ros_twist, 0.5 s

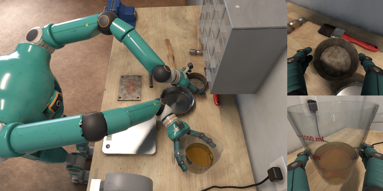R 743 -209 940, 60 -78 -18, -79 -62 0, 124, tips 0 -71 145, 12 70 147, -12 70 147. L 767 149 913, 66 33 -67, 44 -90 0, 119, tips 0 69 146, 12 -67 146, -12 -67 146. Camera 611 -464 1721, -8 55 -83, 100 4 -7

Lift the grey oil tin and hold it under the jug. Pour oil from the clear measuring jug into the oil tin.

right_twist: {linear: {x: 0.000, y: 0.000, z: 0.000}, angular: {x: 0.00, y: 0.00, z: 0.00}}
right_gripper: {position: 0.108}
right_thumb: {thumb_x: 0.000, thumb_y: 0.008, thumb_z: 0.000}
right_index: {index_x: 0.000, index_y: -0.012, index_z: 0.000}
right_middle: {middle_x: 0.000, middle_y: -0.012, middle_z: 0.000}
left_twist: {linear: {x: 0.000, y: 0.000, z: 0.000}, angular: {x: 0.00, y: 0.00, z: 0.00}}
left_gripper: {position: 0.090}
left_thumb: {thumb_x: 0.000, thumb_y: -0.015, thumb_z: 0.001}
left_index: {index_x: 0.000, index_y: 0.022, index_z: 0.001}
left_middle: {middle_x: 0.000, middle_y: 0.022, middle_z: 0.001}
